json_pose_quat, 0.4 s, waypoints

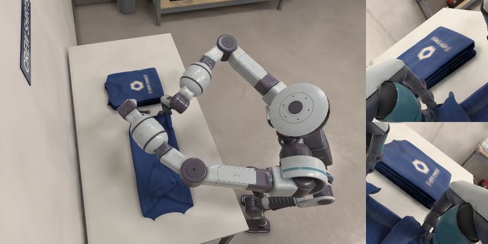R 751 -224 119, 1 -1 -100, 45 -89 1, 0, tips 22 53 150, 28 72 154, 5 70 153. L 938 -171 119, 1 -2 -100, -28 96 -2, 0, tips 26 -54 151, 35 -71 155, 5 -64 151. Base. Camera 643 806 1509, 0 -57 -82, -99 -9 6
{"right": {"position": [0.751, -0.224, 0.119], "rotation": [0.008, 0.973, 0.231, 0.001], "gripper": 0.000, "thumb": [0.022, 0.053, 0.150], "index": [0.028, 0.072, 0.154], "middle": [0.005, 0.070, 0.153]}, "left": {"position": [0.938, -0.171, 0.119], "rotation": [0.003, -0.143, 0.990, -0.010], "gripper": 0.000, "thumb": [0.026, -0.054, 0.151], "index": [0.035, -0.071, 0.155], "middle": [0.005, -0.064, 0.151]}, "base": [0.000, 0.000, 0.000]}

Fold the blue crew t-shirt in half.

{"right": {"position": [0.737, -0.190, 0.159], "rotation": [0.014, 0.972, 0.236, -0.001], "thumb": [0.026, 0.080, 0.137], "index": [0.029, 0.049, 0.144], "middle": [0.006, 0.060, 0.149]}, "left": {"position": [0.925, -0.134, 0.161], "rotation": [0.005, -0.144, 0.989, -0.017], "thumb": [0.026, -0.082, 0.137], "index": [0.029, -0.048, 0.144], "middle": [0.006, -0.058, 0.149]}}
